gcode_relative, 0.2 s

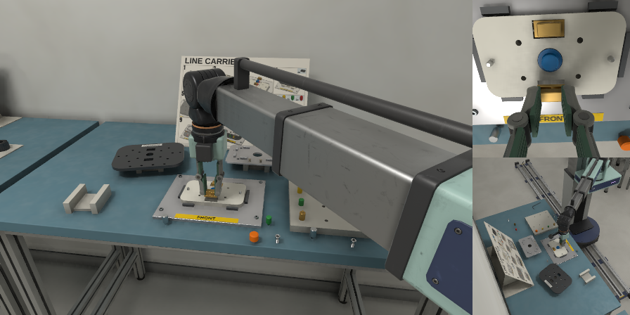R 522 -588 902, 0 0 -100, -100 0 0, 21. Base. Camera 385 -22 1279, 12 -88 -46, -99 -14 0

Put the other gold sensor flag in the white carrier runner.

G91 G1 X0.0 Y0.1 Z-7.0 A0.0 B0.0 C0.0 S10.6
